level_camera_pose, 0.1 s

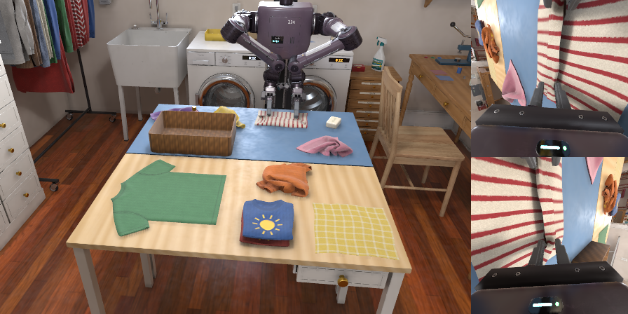R 173 832 1817, -7 71 -71, -7 -71 -70, 22. L 309 831 1800, -7 71 -71, 7 71 70, 22. Base. Camera 870, 0 51 86, 100 0 0
R543708704493571429493429430022 L577708700493571429507571570022 B500500500

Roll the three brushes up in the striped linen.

R543707706493571430494430429022 L577707701493571430507570571022
